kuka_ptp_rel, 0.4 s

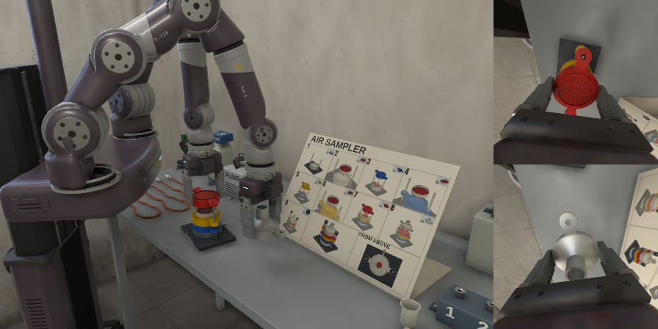R joints -12 37 11 113 -1 19 59, 412 -116 118, 0 0 -100, 72 69 0, 80. L joints -32 22 22 133 5 2 -36, 266 59 122, 0 0 -100, 89 46 0, 80. Torso joints 805. Base. Camera 374 -893 523, 1 95 -31, 100 -2 -3

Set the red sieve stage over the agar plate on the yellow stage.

R: PTP_REL {A1 0.00, A2 0.07, A3 0.10, A4 -0.08, A5 -0.01, A6 -0.10, A7 0.00}
R: GRIP(71.8)
L: PTP_REL {A1 0.03, A2 0.31, A3 1.16, A4 -0.82, A5 1.60, A6 -0.65, A7 -1.63}
L: GRIP(71.5)
